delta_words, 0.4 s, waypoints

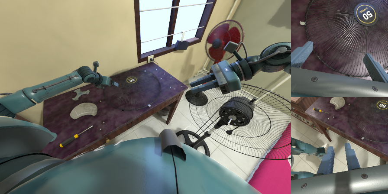R 190 263 282, -75 64 15, 20 0 98, 24. L -251 440 506, 12 79 60, 98 0 -19, 110. Base. Head 11 49. Camera 1395, 0 75 66, 100 0 0

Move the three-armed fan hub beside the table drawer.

R left 2 away 1 tipaway 0 L left 1 down 1 away 1 tipaway 0 B525548549 E500499
